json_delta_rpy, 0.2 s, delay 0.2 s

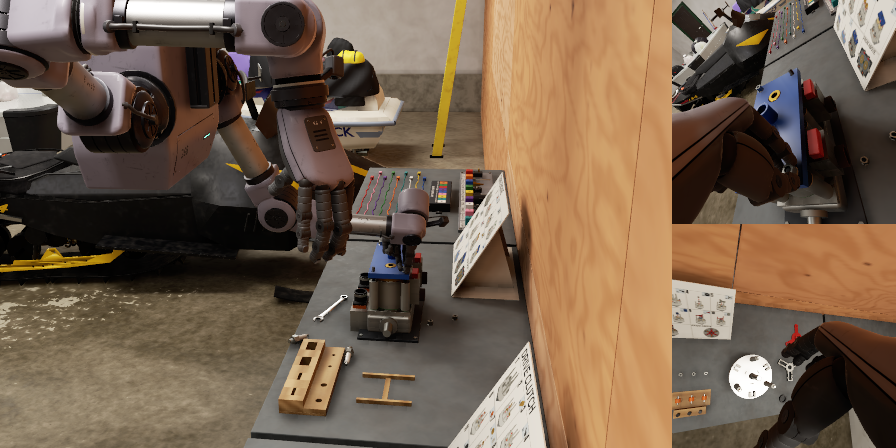R 377 -456 1452, -40 23 -89, 71 -54 -46, 96, tips 15 -12 123, 26 105 124, 5 106 125, -16 106 122, -40 102 103. L 433 497 992, 0 0 -100, 37 -93 0, 5, tips 15 -34 125, 21 -56 126, 5 -53 125, -11 -40 63, -27 -38 57. Base. Camera 559 -1317 1753, -16 93 -33, 99 16 -2

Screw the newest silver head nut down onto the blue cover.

{"left": {"position": {"x": 0.4, "y": -0.2, "z": -0.3}, "rotation": {"roll": 0.1, "pitch": -0.2, "yaw": -24.1}, "grip": 0.00, "index": {"index_x": 0.0, "index_y": 0.8, "index_z": -0.9}, "ring": {"ring_x": 0.0, "ring_y": 0.0, "ring_z": -1.6}, "little": {"little_x": 0.0, "little_y": 0.0, "little_z": -1.2}}}
